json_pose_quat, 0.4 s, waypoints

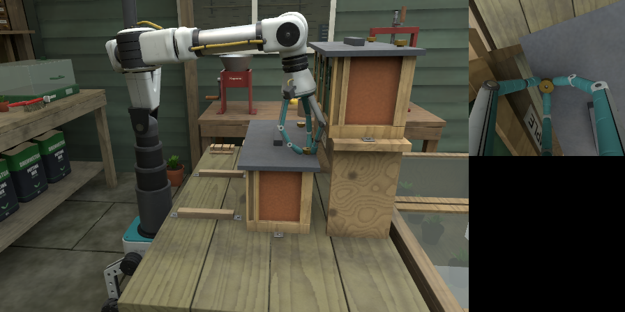R 629 -541 207, 19 4 -98, -66 75 -10, 24, tips 0 -19 200, 15 9 199, -16 9 200. Base. Camera 525 -1364 500, -10 93 -36, 100 9 -2
{"arm": {"position": [0.629, -0.541, 0.207], "rotation": [0.094, -0.354, 0.930, -0.016], "gripper": 0.024, "thumb": [0.000, -0.019, 0.200], "index": [0.015, 0.009, 0.199], "middle": [-0.016, 0.009, 0.200]}, "base": [0.000, 0.000, 0.000]}

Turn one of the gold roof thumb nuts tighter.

{"arm": {"position": [0.630, -0.540, 0.205], "rotation": [0.093, -0.333, 0.938, -0.017], "gripper": 0.035, "thumb": [0.000, 0.016, 0.185], "index": [-0.023, -0.014, 0.178], "middle": [0.025, -0.014, 0.177]}}
